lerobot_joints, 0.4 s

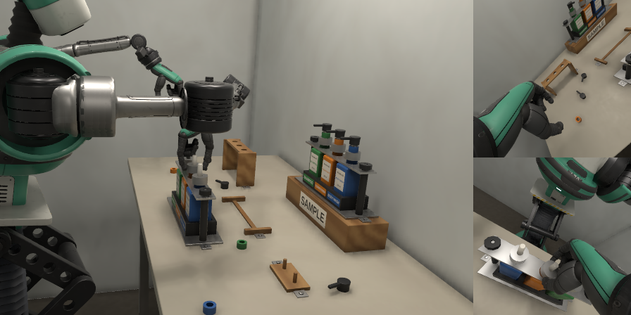R joints 98 13 -91 71 124 -105 -101, 432 -8 948, -3 -11 -99, -97 25 0, 22, tips 15 21 125, 15 72 126, 7 44 74, -9 40 66, -21 39 59. L joints 123 83 -104 101 100 -64 -7, 515 379 1034, 0 0 -100, -91 42 0, 29, tips 16 -17 125, 15 -77 126, 6 -44 74, -10 -40 66, -21 -39 60. Torso joints 231. Base. Camera -45 -1045 1293, 48 83 -27, 87 -49 6
{"right_j1.pos": 97.7, "right_j2.pos": 13.2, "right_j3.pos": -90.9, "right_j4.pos": 70.6, "right_j5.pos": 124.4, "right_j6.pos": -105.0, "right_j7.pos": -101.3, "right_grip.pos": 23, "right_thumb_x.pos": 14.8, "right_thumb_y.pos": 21.0, "right_thumb_z.pos": 124.9, "right_index_x.pos": 14.7, "right_index_y.pos": 71.8, "right_index_z.pos": 125.7, "right_middle_x.pos": 6.6, "right_middle_y.pos": 43.8, "right_middle_z.pos": 73.8, "right_ring_x.pos": -9.5, "right_ring_y.pos": 40.2, "right_ring_z.pos": 65.8, "right_little_x.pos": -20.9, "right_little_y.pos": 39.0, "right_little_z.pos": 59.4, "left_j1.pos": 123.1, "left_j2.pos": 82.9, "left_j3.pos": -103.9, "left_j4.pos": 100.9, "left_j5.pos": 99.6, "left_j6.pos": -63.6, "left_j7.pos": -7.3, "left_grip.pos": 30, "left_thumb_x.pos": 15.5, "left_thumb_y.pos": -16.6, "left_thumb_z.pos": 124.5, "left_index_x.pos": 14.9, "left_index_y.pos": -76.9, "left_index_z.pos": 125.6, "left_middle_x.pos": 6.1, "left_middle_y.pos": -43.7, "left_middle_z.pos": 74.3, "left_ring_x.pos": -9.7, "left_ring_y.pos": -39.9, "left_ring_z.pos": 66.3, "left_little_x.pos": -21.4, "left_little_y.pos": -38.6, "left_little_z.pos": 59.7, "t1.pos": 231.5, "forward.pos": 0.0, "left.pos": 0.0, "turn_left.pos": 0.0}

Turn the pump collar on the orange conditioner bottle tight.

{"right_j1.pos": 98.1, "right_j2.pos": 12.0, "right_j3.pos": -91.6, "right_j4.pos": 69.9, "right_j5.pos": 123.6, "right_j6.pos": -106.7, "right_j7.pos": -104.0, "right_grip.pos": 5, "right_thumb_x.pos": 15.8, "right_thumb_y.pos": 33.2, "right_thumb_z.pos": 122.1, "right_index_x.pos": 16.3, "right_index_y.pos": 59.1, "right_index_z.pos": 123.1, "right_middle_x.pos": 6.6, "right_middle_y.pos": 43.8, "right_middle_z.pos": 71.8, "right_ring_x.pos": -9.5, "right_ring_y.pos": 40.2, "right_ring_z.pos": 63.8, "right_little_x.pos": -20.9, "right_little_y.pos": 39.1, "right_little_z.pos": 57.4, "left_j1.pos": 123.0, "left_j2.pos": 82.9, "left_j3.pos": -103.9, "left_j4.pos": 100.9, "left_j5.pos": 99.7, "left_j6.pos": -63.6, "left_j7.pos": -7.4, "left_grip.pos": 30, "left_thumb_x.pos": 15.3, "left_thumb_y.pos": -16.2, "left_thumb_z.pos": 124.5, "left_index_x.pos": 15.2, "left_index_y.pos": -76.5, "left_index_z.pos": 125.6, "left_middle_x.pos": 6.1, "left_middle_y.pos": -43.7, "left_middle_z.pos": 73.9, "left_ring_x.pos": -9.8, "left_ring_y.pos": -40.2, "left_ring_z.pos": 65.5, "left_little_x.pos": -21.0, "left_little_y.pos": -39.1, "left_little_z.pos": 59.3, "t1.pos": 231.5, "forward.pos": 0.1, "left.pos": -0.1, "turn_left.pos": 0.0}
